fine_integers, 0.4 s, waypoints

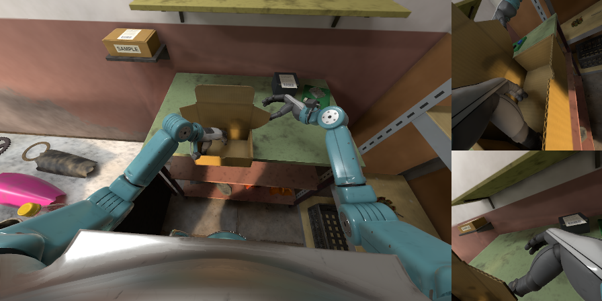R 596 -118 937, 6 88 -47, 100 -7 0, 73, tips 15 2 125, 21 91 126, 4 90 125. L 486 74 815, 2 -1 -100, -67 74 -2, 93, tips 16 9 123, 21 -97 126, 4 -100 124. Base. Head 4 57. Camera 140 5 1340, 54 4 -84, 7 -100 0
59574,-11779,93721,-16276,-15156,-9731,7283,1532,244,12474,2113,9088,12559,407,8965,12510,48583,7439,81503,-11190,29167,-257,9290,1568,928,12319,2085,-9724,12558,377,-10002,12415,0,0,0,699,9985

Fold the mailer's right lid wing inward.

54298,-8667,93349,-16138,-15227,-9679,6047,1557,893,12484,2111,8455,12558,410,8171,12511,48263,7724,80030,-11192,29265,-156,7781,1492,305,12486,2079,-9570,12569,410,-9843,12501,40,-15,1,665,9991
